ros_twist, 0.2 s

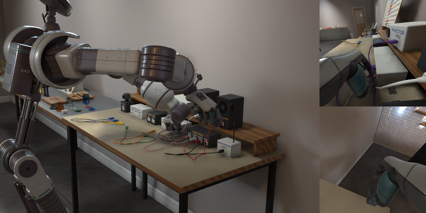R 578 -513 1037, 25 0 -97, -1 -100 0, 20, tips 24 30 133, 25 86 135, 9 54 93. L 792 12 822, 43 21 -88, 22 -97 -13, 0, tips 18 -45 133, 28 -70 137, 9 -56 78. Base. Camera -589 -1731 1571, 57 78 -26, 81 -59 0

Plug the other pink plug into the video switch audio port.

right_twist: {linear: {x: 0.000, y: 0.000, z: 0.000}, angular: {x: 0.00, y: 0.00, z: 0.00}}
right_gripper: {position: 0.020}
right_thumb: {thumb_x: 0.000, thumb_y: 0.000, thumb_z: 0.000}
right_index: {index_x: 0.000, index_y: 0.000, index_z: 0.000}
right_middle: {middle_x: 0.000, middle_y: 0.000, middle_z: 0.000}
left_twist: {linear: {x: 0.000, y: 0.000, z: 0.000}, angular: {x: 0.00, y: 0.00, z: 0.00}}
left_gripper: {position: 0.000}
left_thumb: {thumb_x: 0.000, thumb_y: 0.000, thumb_z: 0.000}
left_index: {index_x: 0.000, index_y: 0.000, index_z: 0.000}
left_middle: {middle_x: 0.000, middle_y: 0.000, middle_z: 0.000}
cmd_vel: {linear: {x: 0.000, y: 0.000}, angular: {z: 0.00}}
